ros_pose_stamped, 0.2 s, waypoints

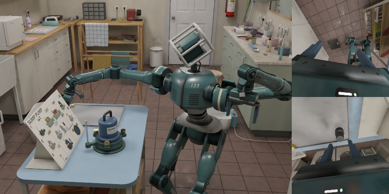R 443 -679 90, 16 -21 -96, 81 59 0, 48. L 331 402 318, -1 0 -100, 0 -100 0, 110. Base. Camera 1560 784 924, -74 -55 -39, -59 80 0
right_pose: {position: {x: 0.4434, y: -0.6787, z: 0.0898}, orientation: {x: 0.450, y: 0.883, z: -0.060, w: 0.121}}
right_gripper: {position: 0.0476}
left_pose: {position: {x: 0.3314, y: 0.4022, z: 0.3184}, orientation: {x: 1.000, y: 0.000, z: -0.003, w: 0.001}}
left_gripper: {position: 0.1100}
base: {forward: 0.0000, left: 0.0000, turn_left: 0.000}

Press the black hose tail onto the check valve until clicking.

right_pose: {position: {x: 0.4444, y: -0.6781, z: 0.0900}, orientation: {x: 0.450, y: 0.882, z: -0.061, w: 0.123}}
left_pose: {position: {x: 0.3308, y: 0.4020, z: 0.3186}, orientation: {x: 1.000, y: 0.000, z: 0.000, w: 0.000}}
base: {forward: 0.0006, left: 0.0000, turn_left: -0.001}
